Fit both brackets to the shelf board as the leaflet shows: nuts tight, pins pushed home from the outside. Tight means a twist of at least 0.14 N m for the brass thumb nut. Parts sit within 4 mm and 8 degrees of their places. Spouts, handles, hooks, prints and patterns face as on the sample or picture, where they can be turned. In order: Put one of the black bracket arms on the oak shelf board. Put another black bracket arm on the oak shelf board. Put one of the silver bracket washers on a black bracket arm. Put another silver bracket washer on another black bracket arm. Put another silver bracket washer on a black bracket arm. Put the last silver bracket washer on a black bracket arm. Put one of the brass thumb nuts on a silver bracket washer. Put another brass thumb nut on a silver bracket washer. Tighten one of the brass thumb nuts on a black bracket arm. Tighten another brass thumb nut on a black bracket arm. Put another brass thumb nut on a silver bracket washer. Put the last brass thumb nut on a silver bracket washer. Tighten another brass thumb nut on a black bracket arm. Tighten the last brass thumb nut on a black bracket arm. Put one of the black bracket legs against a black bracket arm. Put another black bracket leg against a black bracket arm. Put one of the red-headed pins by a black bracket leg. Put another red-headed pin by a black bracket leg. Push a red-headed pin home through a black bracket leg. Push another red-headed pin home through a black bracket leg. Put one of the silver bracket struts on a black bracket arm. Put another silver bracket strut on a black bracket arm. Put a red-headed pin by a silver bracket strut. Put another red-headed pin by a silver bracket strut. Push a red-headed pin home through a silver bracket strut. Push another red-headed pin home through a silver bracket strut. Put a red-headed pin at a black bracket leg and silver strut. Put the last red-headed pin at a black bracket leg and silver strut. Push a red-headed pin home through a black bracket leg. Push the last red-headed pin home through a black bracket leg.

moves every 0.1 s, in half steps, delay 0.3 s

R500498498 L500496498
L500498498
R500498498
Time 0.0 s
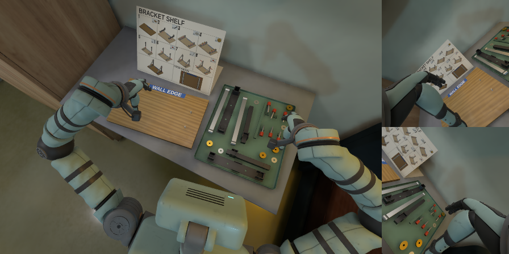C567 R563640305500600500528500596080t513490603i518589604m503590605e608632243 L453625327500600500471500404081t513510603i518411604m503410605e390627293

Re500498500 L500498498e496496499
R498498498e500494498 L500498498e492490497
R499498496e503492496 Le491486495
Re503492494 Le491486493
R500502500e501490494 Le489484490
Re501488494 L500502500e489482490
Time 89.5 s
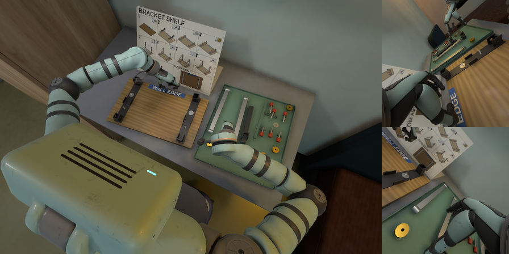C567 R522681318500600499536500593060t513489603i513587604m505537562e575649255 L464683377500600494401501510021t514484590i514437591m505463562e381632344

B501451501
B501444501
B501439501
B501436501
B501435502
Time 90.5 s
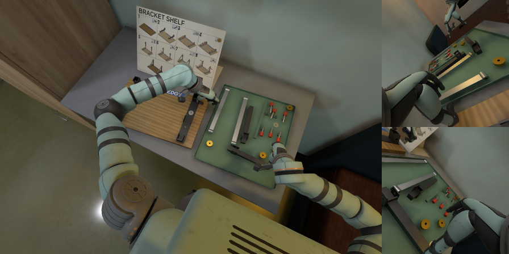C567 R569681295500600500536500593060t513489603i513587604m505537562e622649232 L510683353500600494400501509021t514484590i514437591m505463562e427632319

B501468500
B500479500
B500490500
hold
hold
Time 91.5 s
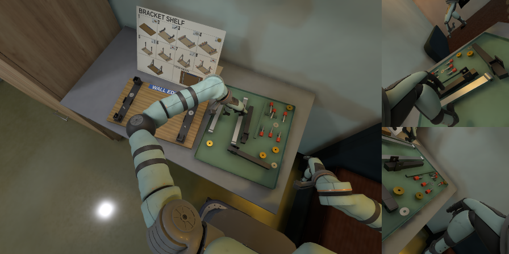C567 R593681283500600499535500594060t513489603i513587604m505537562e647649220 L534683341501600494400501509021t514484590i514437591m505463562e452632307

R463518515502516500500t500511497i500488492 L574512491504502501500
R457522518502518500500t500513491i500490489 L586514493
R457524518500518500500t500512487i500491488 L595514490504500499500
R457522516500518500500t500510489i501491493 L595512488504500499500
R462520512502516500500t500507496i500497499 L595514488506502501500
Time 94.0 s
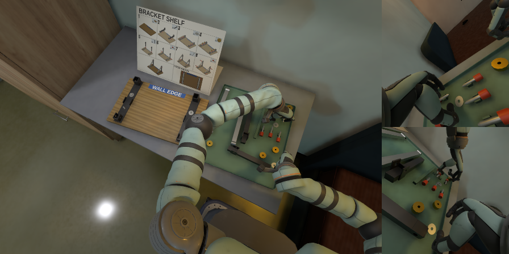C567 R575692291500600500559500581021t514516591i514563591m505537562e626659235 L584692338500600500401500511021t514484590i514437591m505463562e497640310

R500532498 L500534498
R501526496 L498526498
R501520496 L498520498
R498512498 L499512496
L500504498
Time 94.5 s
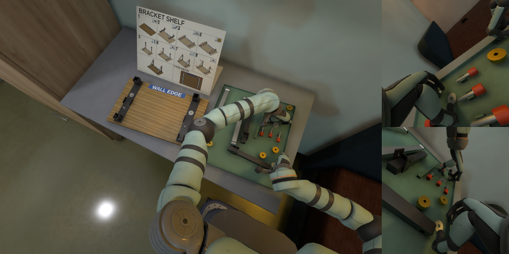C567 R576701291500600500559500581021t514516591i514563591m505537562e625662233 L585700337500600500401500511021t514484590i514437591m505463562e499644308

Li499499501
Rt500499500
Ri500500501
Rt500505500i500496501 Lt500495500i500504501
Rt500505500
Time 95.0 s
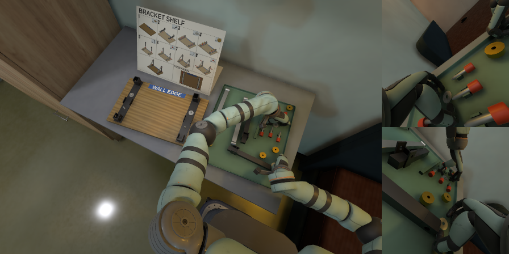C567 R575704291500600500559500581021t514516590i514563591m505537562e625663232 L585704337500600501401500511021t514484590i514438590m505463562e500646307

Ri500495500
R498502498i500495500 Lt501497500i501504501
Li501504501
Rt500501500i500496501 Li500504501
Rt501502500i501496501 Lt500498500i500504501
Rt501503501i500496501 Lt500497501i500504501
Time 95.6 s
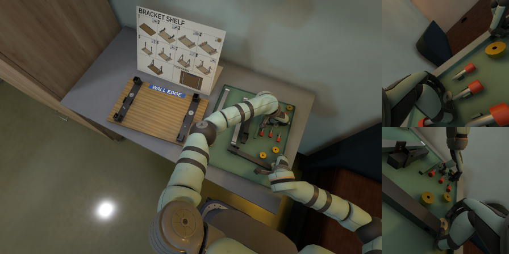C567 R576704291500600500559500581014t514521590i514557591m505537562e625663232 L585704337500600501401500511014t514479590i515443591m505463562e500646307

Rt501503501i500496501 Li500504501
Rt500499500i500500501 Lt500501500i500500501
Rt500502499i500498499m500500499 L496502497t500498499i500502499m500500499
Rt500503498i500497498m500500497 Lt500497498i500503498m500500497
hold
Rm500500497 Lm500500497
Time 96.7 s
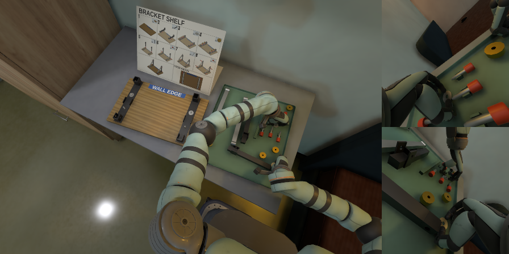C567 R575704291500600500559500581009t514523590i515554591m505537558e625663232 L584704337500600501401500511009t514476590i515446591m505463558e499646307

R500468500500498500500t501502500i501496500 L500480498
R498458500500494500500t500501500i500497500 L499476496e497484508
R495464503500482500500m500500501 L491468495e486480510
R493476507500468500500 L476462496
R493484509500462500500t500501499 L450468496
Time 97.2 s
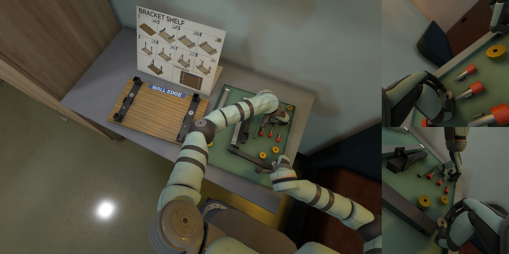C567 R576699291500600500558500581009t514524590i515554591m505537555e626661233 L585701337500600501401500511009t514476590i515446591m505463555e499645307

R493488509500462500500m500500501 L424480494500500500500
R493488509500462500500m500500501 L410486492
R490490511500462500500 L406488492
R492490511500462502500 L408490494
R495490509500464502500 L410490494
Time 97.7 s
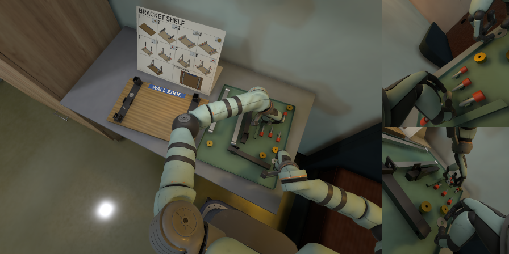C567 R574694294500600500531500595009t514524590i515553592m505537556e631655234 L572694336500600501401500511009t514476590i515446591m505463555e486641311

R495490507502464500500e518474499 L410490492498498500500
R495490509502462500500 L408490492
R495492509500462500500 L408490494
R495490509500462500500 L408490494
R495490509500462502500 L410490492
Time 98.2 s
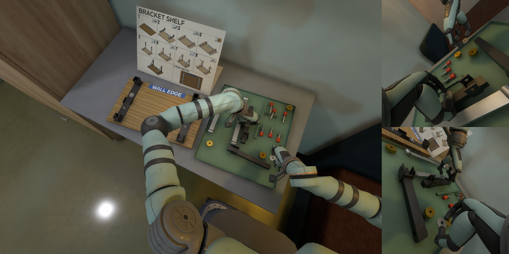C567 R572692297500600500496500600009t514524590i515553592m505537557e636649234 L547692335501600501400501510009t514476590i515446591m505463554e461638308

R495490509500462502500 L410490492500498502500
R495490509500462500500 L410490494
R495490509500462500500 L410490492
R495490509500462500500 L410490492e451460466
R495492507500464500500 L414490493
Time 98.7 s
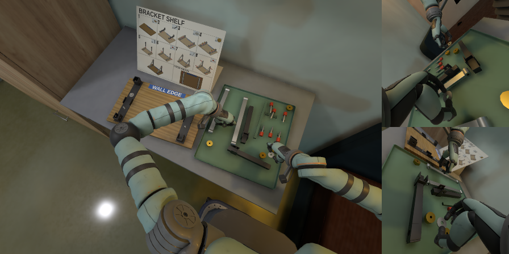C567 R570691300500600500460500592009t514524590i515553592m505537557e639643235 L522690333500600501400500509009t514476590i515446591m505463554e440632300

R493490507500464500500 L424490494
R495490509500462500500 L436492494498500502500
R497490510500464500500 L454492495
R495492507500470500500 L472494496
R497494504502480500500 L486496498
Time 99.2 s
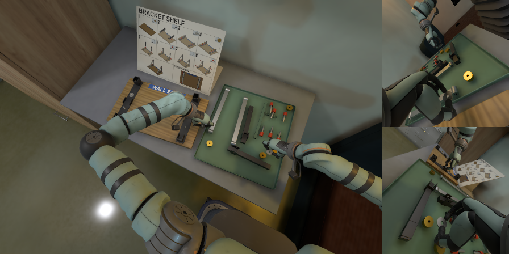C567 R568689303500600500431501572009t514524590i515553592m505537557e639638237 L499688332500600501400500509009t514476590i515446591m505463554e426621290

R500496500502490500500 L492496497
R500496498500496500500 Lt501498499i500505498
hold
L500498498
hold
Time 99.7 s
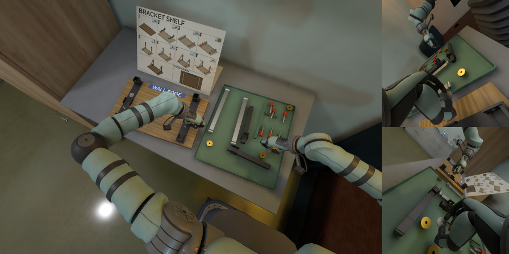C567 R567688305500600500418500557009t514524590i515553592m505537557e637636240 L493687331500600500400500509009t514476590i515446591m505463554e423617287

hold
hold
hold
R503498496
hold
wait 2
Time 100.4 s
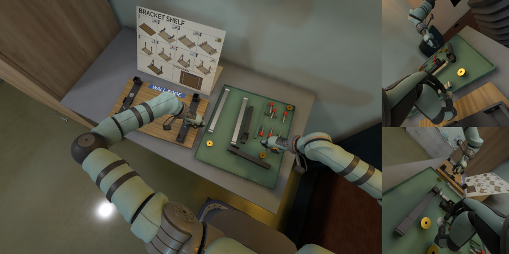C567 R567688305500600500418500557009t514524590i515553592m505537557e637636240 L493687331500600500400500509009t515477590i515446591m505463554e423617287

B500502500
B499509500
B497520500
R494496499 B496530499
L490500500 B495539499
B494547500
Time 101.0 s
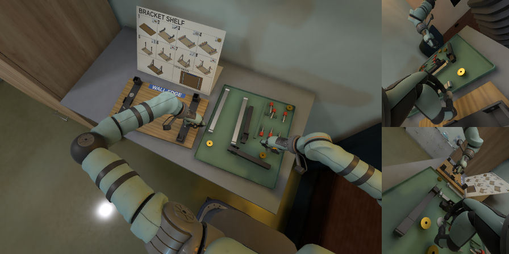C567 R567688305500600500418500557009t514524590i515553592m505537557e635636241 L492687332499600500400499509009t515477590i515446591m505463554e422617287

B493554500
B493559499
B492563499
B492566499
B492567499
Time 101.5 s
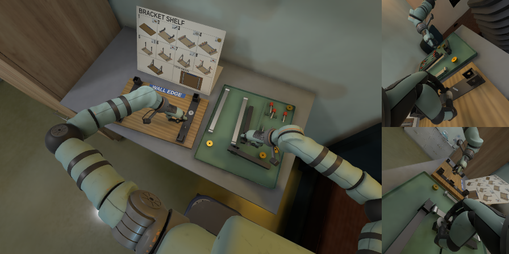C567 R545688313500600500418500557009t514524590i515553592m505537557e614636248 L471687339500600500400500509009t515477590i515446591m505463554e401617295

B492565499
B492562499
B492558499
B493553499
Lt499497499 B494546500
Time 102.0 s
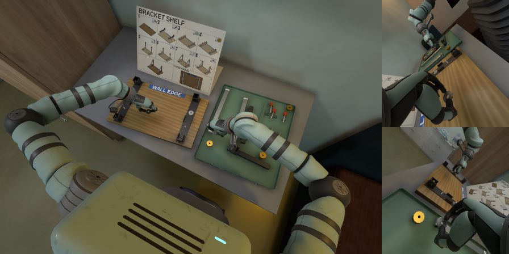C567 R511688325500600500418501558009t514524590i515553592m505537557e580636260 L437688352500600500400500509009t515477590i515446591m505463554e367617308

B495538500
B497529500
B498519500
B499508500
hold
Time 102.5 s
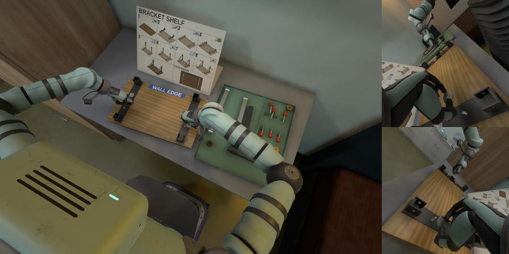C567 R485688335501600500418501558009t514524590i515553592m505537557e555636269 L411688361500600500400500510009t515477591i515447591m505463554e342617317

hold
hold
hold
hold
hold
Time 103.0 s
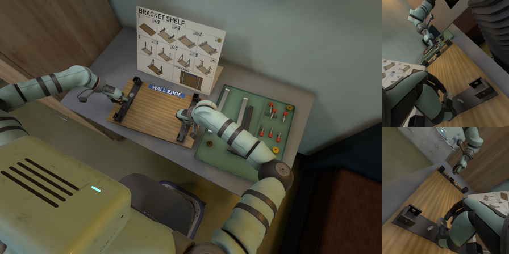C567 R482688336500600500418500558009t514524590i515553592m505537557e550636270 L408687363500600500400500510009t514477591i515447591m505463554e337617319

hold
hold
R505504495494500511500 L501508494491500505500
R505514495489500521500 L499520492485498508500
R503522496491500517500 L499524492489498506500
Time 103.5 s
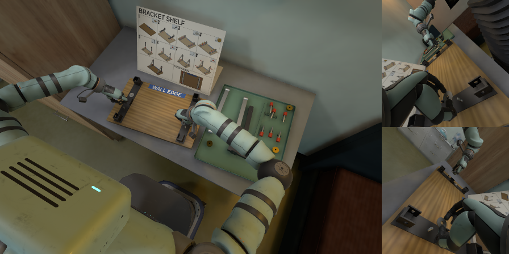C567 R481688336500600500418500558009t514524590i515553592m505537557e550636271 L407688363500600500400500510009t514477591i515447591m505463554e337617319

R503524496 L501520496
R501516496 L501512496
R501506496
L500498498
hold
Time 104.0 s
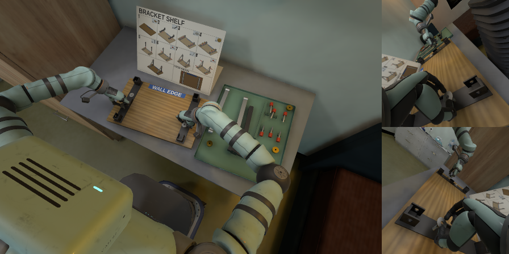C567 R481692336490599494419495558009t514524590i515553592m505537557e550642268 L407693362496600492400497509009t514477591i515447591m505463554e339622321

hold
hold
L501496496
hold
hold
hold
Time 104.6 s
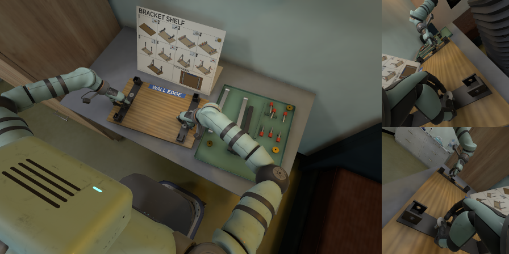C567 R481694336490599494419495558009t514524590i515553592m505537557e549642268 L407694362496600492400497509009t514477591i515447591m505463554e339622321

R500502498498498500500 L500502498498500500500
R500508498496498499500 L503506496494500499500
R500508498 L503508496
R500508498498500500500 L500506498
R501504496 L500502498
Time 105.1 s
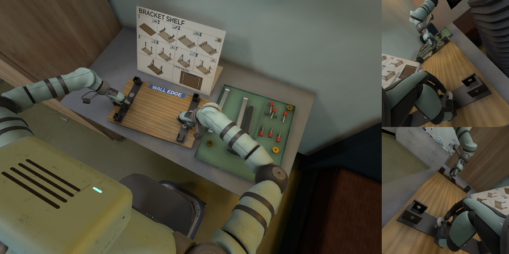C567 R481694336490599493418496557009t514524590i515553592m505537557e549642269 L407694362496600491400497509009t514477591i515447591m505463554e339623321

R501500496 L501500496
hold
hold
hold
hold
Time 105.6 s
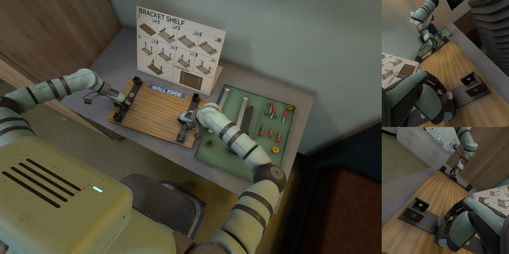C567 R481696335490599491418497557009t514524590i515553592m505537557e548643269 L407696362496599490400497509009t514477591i515447591m505463554e340624322

hold
R501504496511500496500 L500504498500500498500
R501510496522502491500 L500512498
R501510496522502491500 L500512498
R501508496515500492500 L500508498
R501504496509500495500
R501500496504500499500
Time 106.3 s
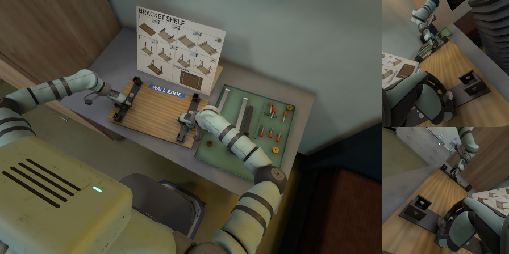C567 R482698336493600499418495557009t514524590i515553592m505537557e549644267 L407698362497599490400498509009t514477591i515447591m505463554e340626322

R500498498t500501500i501496498
hold
hold
hold
hold
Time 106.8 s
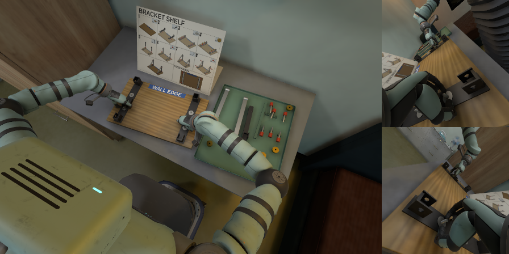C567 R482699336497600507418494557009t514524590i515553592m505537557e550646266 L407699362497599490400498509009t514477591i515447591m505463554e340627322

Ri500498499 Lt499498499i500502500
Rt500500499i500499500 Lt500500499i500501500
Rt500499500i500501500 Lt500501500i500499500
Rt500498500i500502500 Lt500502500i500498500
Rt500497501i500503500 L500498498t500503500i500497500
Rt500496501i500504500 Lt500504501i500496500
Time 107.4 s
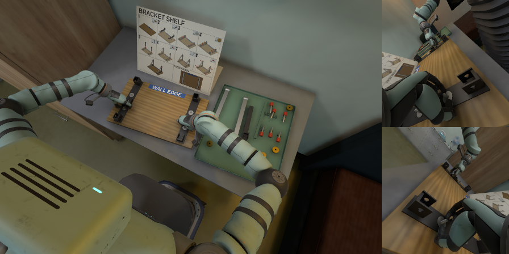C567 R482699336497600507418494557009t514524590i515553592m505537557e550646266 L407699362497599490400498509009t514477591i515446591m505463554e340627322

Rt499493502i499506500m500500502 Lt499506501i499493500m500500503
Rt499493501m500500504 Lt499505500m500500505
Rt499494500m500500504 Lm500500505
Rm500500503 Lt500503500m500500505
R500488498m500500502 L501484496t501500500m500500504
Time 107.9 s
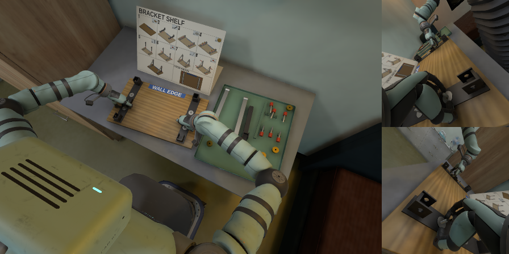C567 R482699336497600507418494557014t514520591i515558592m505537557e550646266 L407699362497599490400498509015t514480591i515442591m505463555e340627322

R501470496t500499500 L501462496t500498500i500502500m500500502
R509456493t501502500m500500501 L518448491502494500500t500496499i500504499m500500498
R524452486500498498500t501503500 L546452477502482500500t500496499
R542458478 L570462464504472501500t500499500i500499501m500500501
R561468473500496500500t500502500 L583470458504468501500
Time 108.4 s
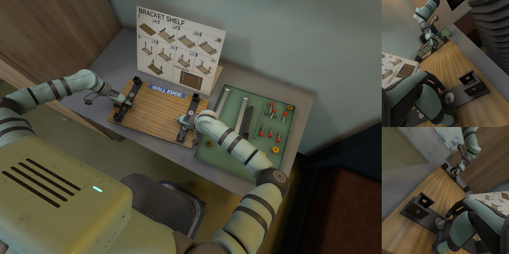C567 R482697336497600507418494557021t513514591i514561592m505537562e551644266 L407696362497599490400498509020t514484590i514439591m505463562e339624321

R570474468498496500500 L588476457504468501500
R572476469498496500500 L588478457502468500500
R570476468498496500500 L588478457502466500500
R570476466496496499500 L588478457504466501500
R570476468496496499500 L590478457504466499500
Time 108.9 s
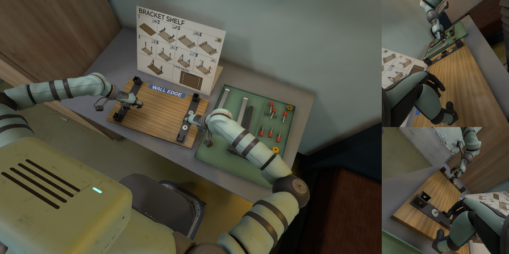C567 R494687330498600507417494555018t514518591i514561592m505537562e560637259 L425687353498600493401497485017t514481590i514440592m505463562e341619324

R567478470498496498500 L589478459504464499500
R559480473 L583478460504466501500
R548484477498498500500 L576478463504468501500
R535486483498498500500 L561484471504474499500
R522490487 L540488480502484498500
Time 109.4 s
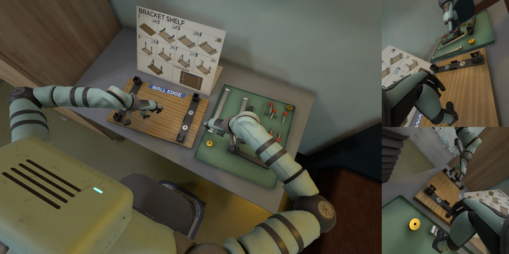C567 R514681322498600505415496552018t514518591i514561592m505537562e569631246 L450682343499600495411497455017t514481590i514440592m505463562e356629334

R511494492 L523492485500490500500
R503496496 L509494491
R500496498 L503496496500498500500
hold
hold
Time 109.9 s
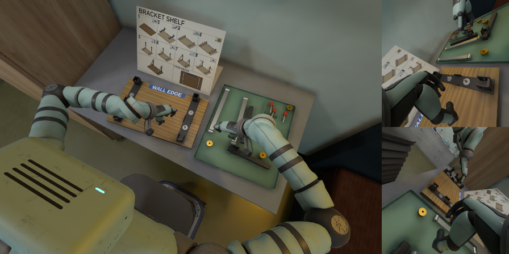C567 R523679318498600504414497551018t514518591i514561592m505537562e572629240 L464679336499600498422498438017t514481590i514440592m505463562e373636340

hold
hold
L498498500
R496498499 L496498499
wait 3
Lt500501501i500499501
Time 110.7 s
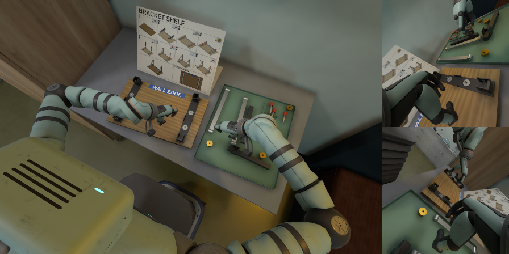C567 R523679318499600504414497551018t514518591i514561592m505537562e572629240 L465679336499600498422498437017t514481590i514440592m505463562e374636341

Lt501505506i500493508m500499508
Lt501512513i501482513m499489528
Lt501520513i504474510m499463540
Lt499521507i506480504m500452533
Lt499517502i505492501m501457516
Lt498509499m501481502
Li501500500m501490499
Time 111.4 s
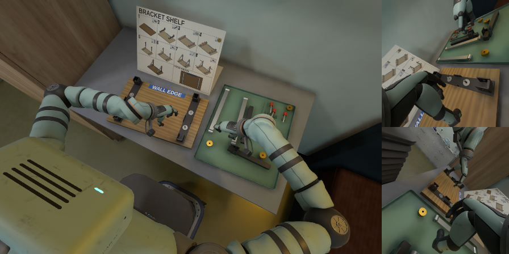C567 R523679318499600504414497551018t514518591i514561592m505537562e572629240 L465679336499600497422498437053t515497604i516417605m504445598e374636341

Lt499502499i500499499
Li500498499
Lm500499500
hold
Rt500499503i500503505m500500504
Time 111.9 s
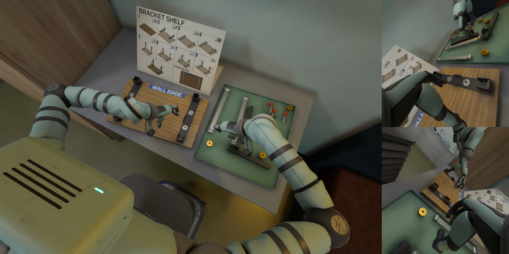C567 R523679318499600504414497551018t514518591i514561592m505537562e572629240 L465679336499600497422498437081t513510603i519414605m505410605e374636341

Rt500491510i501512511m499503518
Rt500480514i503521513m499521536
Rt501475509i504522507m500541537
Rt499480503i505513502m501549524
Ri504506500m501533508
Ri503504499m501518501
hold
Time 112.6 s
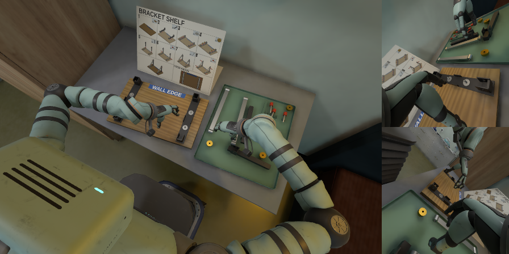C567 R523679318499600504414497551054t514500604i516582605m504553597e572629240 L465679336499600497422498437081t512510603i519414605m505410605e374636341

hold
hold
Rm500501500
hold
hold
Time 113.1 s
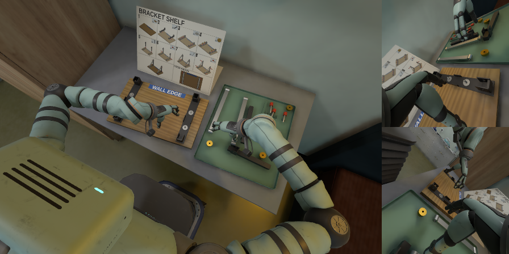C567 R523679318499600504414497551080t513490603i520590604m506590606e572629240 L465679336499600497422498437081t512510603i519414605m505410605e374636341

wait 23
R526504486498498500500t500504501i500491502m500496500 L529504484502496500500t500490501i500504500m500505500
R557512474498496500500t500509501i500485501m500490499 L559512469502490500500t500485501i500510500m500511500
R578518466498496500500t500513501i500485501m500489500 L581518458502486500500t500484501i501511500m500513500
R589522459498494498500t500513500i500488500m500488500 L590520453502484498500t500486500m500513500
R594522456498494498500t500511500i500495500m500488500 L595520450502484498500t500494500i500507499m500512500
R592522457496496497500t499510500i500495500m500488500 L593520450502484498500t500494500i500504500m500505500
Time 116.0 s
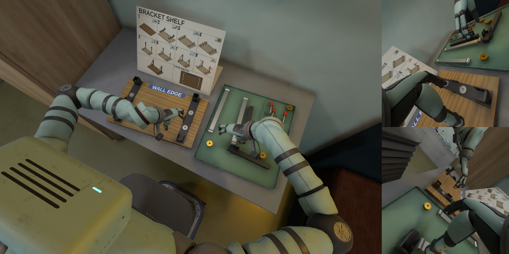C567 R528680316499600503414497550077t513493604i520582605m505586605e573629236 L471680333499600498425498434074t513502604i519418606m505415605e383640342

R585520460496496497500t500506500i500495500m500495500e503496478 L588520453502484498500i500505500m500505500
R576518465496496497500t500501500i500499500m499500500e502496486 L582518456502486498500i500505500m500504500
R557512474498496498500t500504500i500497500m500498500 L564514465502490498500t500497500i500502500m500502500
R537508481t500501500i500499500 L544508476500492498500t500493500i500503500m500503500
R520502491t500502500i500498500m500498500 L524504488500496498500t501500500i500501500m500501500
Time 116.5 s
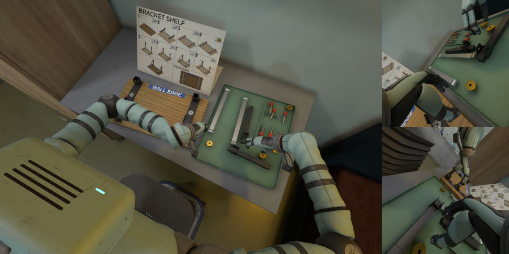C567 R556687304500600501411499546045t513510605i520568605m505569605e575629225 L499687320499600500437499423046t513489604i520429605m505430605e415648337

R505498497t500507499i499496499m500496499 L509500493500498498500t500502500i500502500
R498496498498500500500t500500499i499500500m500499500
Rt500499500i500501500
Rm500502500
Rm500501500
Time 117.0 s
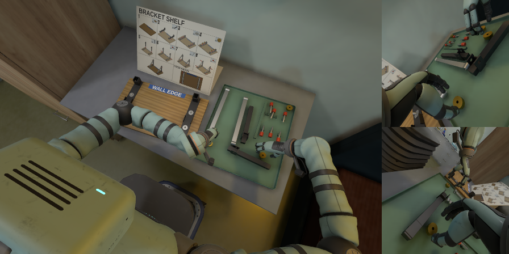C567 R564690301500600500410500544038t513515604i520565605m505566605e575629223 L508690315500600500441500419041t513487604i520433605m505433605e427650330

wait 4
R496496501
L496496499
R498496500
hold
hold
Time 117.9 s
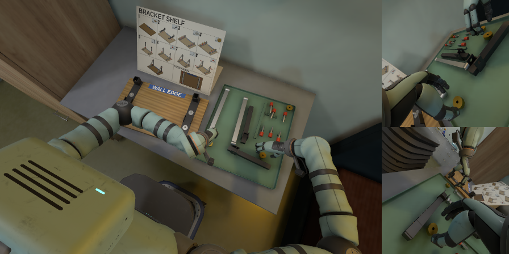C567 R564690301500600500410500544042t513512604i520567605m505567605e575629224 L508690315500600500441500419042t513488604i520433605m505433605e427651330

R498516498 L498518500
R498536498502500498500 L498536500
R496540499 L498538500
R496532499 L496530499
R498518498 L496518499
